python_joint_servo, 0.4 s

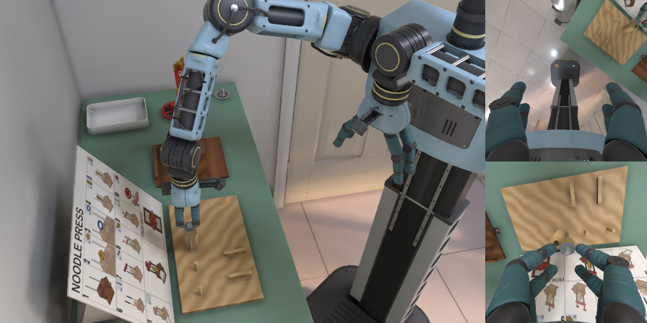R joints -66 142 22 89 118 -44 -24, 484 -339 172, -3 -4 -100, 64 77 -5, 27, tips 19 -21 131, 19 22 131, -19 21 131, -19 -21 131. L joints 123 18 -88 115 -57 87 7, 285 -13 472, 0 0 -100, 0 -100 0, 112, tips 19 66 131, 19 -66 131, -19 -66 131, -19 66 131. Torso joints 902. Base. Camera 906 263 1083, -50 -50 -71, -71 70 1
right.servo_j([-1.156, 2.478, 0.385, 1.547, 2.062, -0.769, -0.415])
right.gripper.move(0.027)
right.move_thumb(0.019, -0.021, 0.131)
right.move_index(0.019, 0.022, 0.131)
right.move_middle(-0.019, 0.021, 0.131)
right.move_ring(-0.019, -0.021, 0.131)
left.servo_j([2.144, 0.310, -1.543, 2.014, -0.991, 1.521, 0.125])
left.gripper.move(0.112)
left.move_thumb(0.019, 0.066, 0.131)
left.move_index(0.019, -0.066, 0.131)
left.move_middle(-0.019, -0.066, 0.131)
left.move_ring(-0.019, 0.066, 0.131)
torso.move(0.902)
base.move(0.000, 0.000, 0.000)

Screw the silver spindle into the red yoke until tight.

right.servo_j([-1.155, 2.554, 0.299, 1.533, 2.174, -0.692, -0.466])
left.servo_j([2.145, 0.309, -1.542, 2.012, -0.990, 1.522, 0.125])
